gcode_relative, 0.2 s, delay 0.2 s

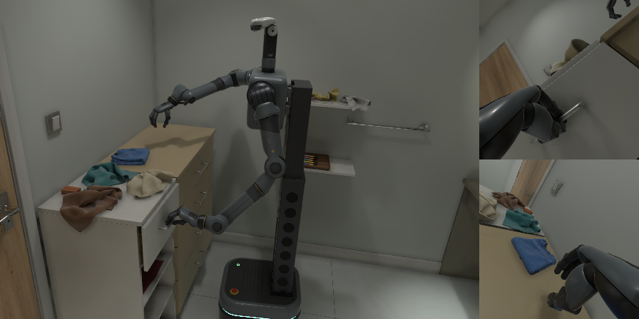R 628 -183 1094, 15 10 -98, 80 57 18, 37, tips 17 20 124, 26 73 125, 6 73 125, -15 73 121. L 424 375 836, 81 -7 -58, -57 4 -82, 0, tips 17 -41 123, 24 -52 125, 6 -48 124, -13 -54 120. Base. Camera 37 1776 1735, 7 -92 -38, -99 -9 5

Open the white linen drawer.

T1 G91 G1 X0.0 Y0.0 Z0.0 A0.0 B0.0 C0.0 S36.5
T2 G91 G1 X-5.6 Y0.6 Z0.0 A0.0 B-0.1 C0.2 S0.4
